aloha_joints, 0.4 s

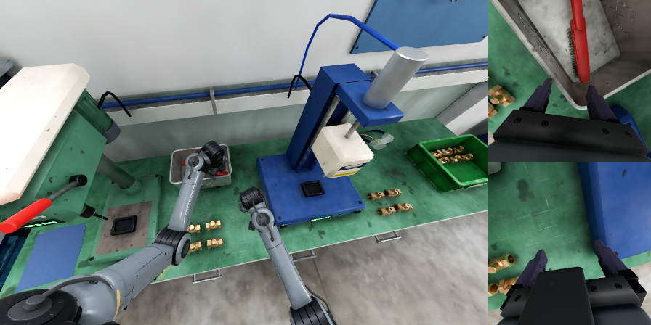R joints 20 -7 -45 82 -4 -95 20, 465 68 127, 19 -5 -98, 47 -87 14, 94. L joints 21 2 12 84 -39 -102 -75, 555 305 157, 9 10 -99, 98 -20 7, 66. Torso joints 558. Base. Head 22 57. Camera 226 26 879, 50 20 -84, 38 -93 0
[0.375, 0.027, 0.204, 1.472, -0.679, -1.784, -1.315, 0.70, 0.353, -0.120, -0.794, 1.425, -0.062, -1.663, 0.349, 1.00, 0.558, 0.000, 0.000, 0.000, 0.387, 0.997]

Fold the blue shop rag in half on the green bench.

[0.370, 0.025, 0.205, 1.476, -0.679, -1.785, -1.315, 0.70, 0.349, -0.117, -0.796, 1.431, -0.061, -1.665, 0.351, 1.00, 0.558, -0.068, -0.010, 0.116, 0.388, 0.997]
